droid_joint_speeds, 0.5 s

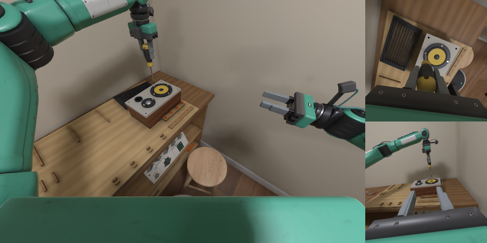R joints 111 101 -117 133 -4 27 86, 448 -283 268, 50 87 0, 87 -50 0, 48. L joints 112 19 -103 56 110 -97 9, 741 160 292, 0 0 -100, -45 -89 0, 33. Torso joints 552. Base. Head 0 50. Camera 131 -2 538, 63 0 -77, 0 -100 0

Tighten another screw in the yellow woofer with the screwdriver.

[0.00, 0.00, -0.01, 0.00, 0.00, 0.00, -0.01, 0.56, 0.04, -0.03, -0.10, -0.04, 0.07, 0.03, 1.81, 1.00, 0.001, 0.000, 0.000, 0.000, 0.00, 0.00]
